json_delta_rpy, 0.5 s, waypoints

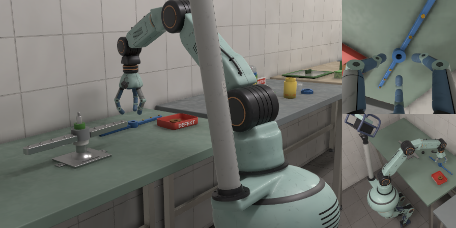R 565 -115 69, 0 0 -100, 100 3 0, 62, tips 0 -39 146, 34 19 146, -34 20 146. Base. Camera -616 960 415, 65 -72 -22, -74 -67 -2

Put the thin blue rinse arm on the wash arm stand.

{"arm": {"position": {"x": -0.3, "y": 0.8, "z": -15.2}, "rotation": {"roll": -0.1, "pitch": -0.2, "yaw": 0.0}, "grip": 0.44, "thumb": {"thumb_x": 0.0, "thumb_y": -0.9, "thumb_z": 0.0}, "index": {"index_x": 0.2, "index_y": 0.0, "index_z": 0.0}, "middle": {"middle_x": -0.2, "middle_y": 0.0, "middle_z": 0.0}}, "base": {"forward": 0.1, "left": 0.0, "turn_left": 0.0}}
